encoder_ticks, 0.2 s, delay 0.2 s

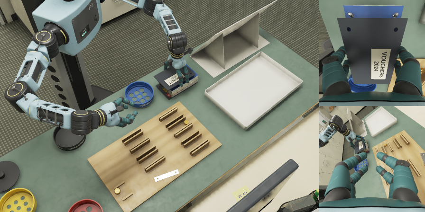R joints 84 79 -70 78 140 -78 55, 527 -365 278, 36 78 -51, 66 -59 -45, 19, tips 19 -18 131, 19 18 131, -19 17 131, -19 -17 131. L joints 77 8 -71 62 -110 98 21, 558 32 79, 1 0 -100, 88 -48 0, 107, tips 19 62 131, 19 -61 132, -19 -61 132, -19 63 131. Torso joints 632. Base. Camera 921 -962 1297, -24 53 -81, 91 41 0
3005,2943,1253,2932,3641,1159,2678,19,19,-18,131,19,18,131,-19,17,131,-19,-17,131,2924,2140,1235,2752,799,3162,2291,107,19,62,131,19,-61,132,-19,-61,132,-19,63,131,632,0,0,2048

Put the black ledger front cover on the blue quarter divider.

3015,2960,1249,2915,3601,1101,2724,20,19,-18,131,19,18,131,-19,17,131,-19,-18,131,2927,2149,1237,2742,802,3160,2273,92,19,44,135,19,-30,135,-19,-30,135,-19,31,135,632,0,0,2048
